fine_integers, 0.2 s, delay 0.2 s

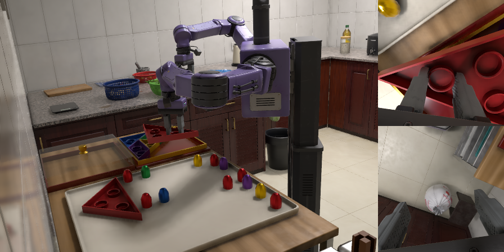R 401 -245 200, 0 0 -100, 36 93 0, 94. L 370 217 97, 0 0 -100, 99 -14 -1, 37. Base. Camera 94 1388 502, 18 -93 -31, -98 -16 -8
40054,-24514,19997,5812,30866,18,9400,36981,21732,9743,-23689,-20571,45,3686,0,0,0

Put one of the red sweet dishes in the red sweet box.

40018,-24528,20003,5812,30869,30,9400,35386,14791,9438,-27104,-15940,10,2902,-11,-1,2
